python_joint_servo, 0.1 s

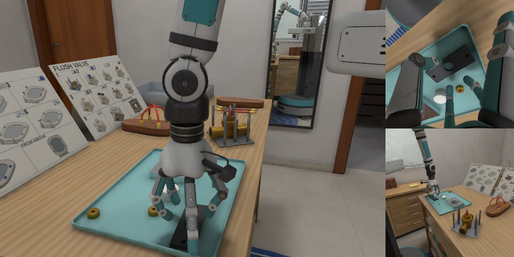R joints -53 52 115 0 13 12, 322 343 47, 0 0 -100, 77 64 0, 63, tips 0 -39 147, 112 -37 130, 24 32 147, -23 32 147, -112 -36 130. Torso joints 872. Base. Camera -31 593 372, 75 -56 -35, -60 -80 -1
arm.servo_j([-0.917, 0.908, 2.009, 0.008, 0.224, 0.215])
arm.gripper.move(0.063)
arm.move_thumb(0.000, -0.039, 0.147)
arm.move_index(0.112, -0.037, 0.130)
arm.move_middle(0.024, 0.032, 0.147)
arm.move_ring(-0.023, 0.032, 0.147)
arm.move_little(-0.112, -0.036, 0.130)
torso.move(0.872)
base.move(0.000, 0.000, 0.000)

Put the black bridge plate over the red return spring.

arm.servo_j([-0.916, 0.968, 1.978, 0.009, 0.195, 0.213])
arm.gripper.move(0.062)
arm.move_index(0.113, -0.036, 0.129)
arm.move_middle(0.023, 0.032, 0.147)
arm.move_little(-0.114, -0.037, 0.128)
